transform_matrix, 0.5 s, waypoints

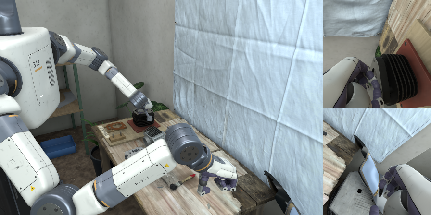R 648 -255 253, 4 1 -100, 92 40 5, 22, tips 16 21 107, 17 73 108, 6 44 74, -10 40 66, -22 39 60. L 386 524 109, -47 52 -72, -73 -69 -2, 0, tips 17 -39 106, 20 -51 108, 7 -43 71, -10 -40 63, -21 -39 56. Base. Camera 499 -807 764, 0 91 -42, 100 -1 0
right matrix: -0.401 0.915 0.044 0.648 0.916 0.401 0.013 -0.255 -0.006 0.046 -0.999 0.253; gripper: 0.022; thumb: 0.016 0.021 0.107; index: 0.017 0.073 0.108; middle: 0.006 0.044 0.074; ring: -0.010 0.040 0.066; little: -0.022 0.039 0.060
left matrix: 0.505 -0.726 -0.467 0.386 -0.511 -0.687 0.516 0.524 -0.696 -0.022 -0.718 0.109; gripper: 0.000; thumb: 0.017 -0.039 0.106; index: 0.020 -0.051 0.108; middle: 0.007 -0.043 0.071; ring: -0.010 -0.040 0.063; little: -0.021 -0.039 0.056
base: 0.000 0.000 0.000

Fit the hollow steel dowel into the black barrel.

right gripper: 0.023; index: 0.017 0.072 0.108; little: -0.021 0.039 0.060
left matrix: 0.593 -0.697 -0.403 0.391 -0.541 -0.716 0.442 0.518 -0.596 -0.044 -0.801 0.123; thumb: 0.018 -0.041 0.105; index: 0.020 -0.048 0.106; middle: 0.007 -0.043 0.069; ring: -0.010 -0.041 0.061; little: -0.021 -0.040 0.055
